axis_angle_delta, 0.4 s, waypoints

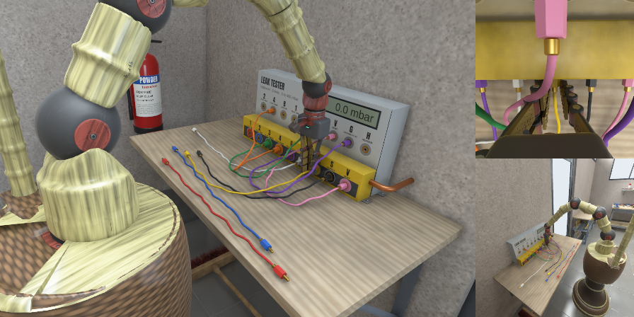R 703 -89 48, 10 -2 -99, -21 -98 0, 16. Base. Camera -175 -527 527, 68 59 -43, 66 -75 4

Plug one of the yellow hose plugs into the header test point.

position: -0.1 0.0 0.0; rotation: -0.09 0.21 -0.97 0.7; gripper: 2.7
base: 0.0 0.0 0.0
